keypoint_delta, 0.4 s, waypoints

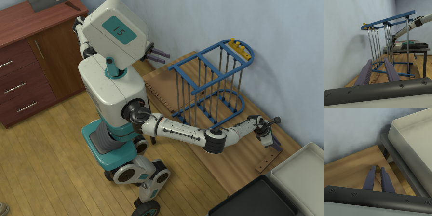R 479 1420 862, 57 82 -3, -4 0 -100, 18. L -75 1266 1384, 85 0 -53, -53 0 -85, 40. Base. Camera 2189, -6 78 63, 100 8 0

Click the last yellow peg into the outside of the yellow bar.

R463368544497499501504499538 L500500500 B500500500
